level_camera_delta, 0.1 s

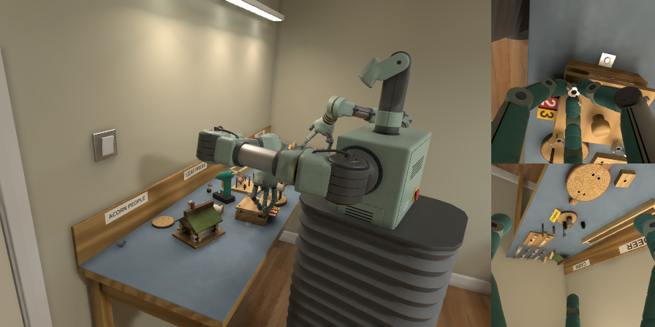R 346 348 1445, -21 79 58, -89 -40 22, 140, tips 0 -78 147, 67 39 147, -68 39 147. L 95 519 1062, 0 100 -1, -94 0 -34, 11, tips 0 14 147, 12 -7 146, -12 -7 146. Base. Camera 597, 2 31 95, 100 -5 0

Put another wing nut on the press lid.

R500500500500500500501t500500500i499500500m500500501 L500504500500502500489t500496498i499503499m501503499 B500500500
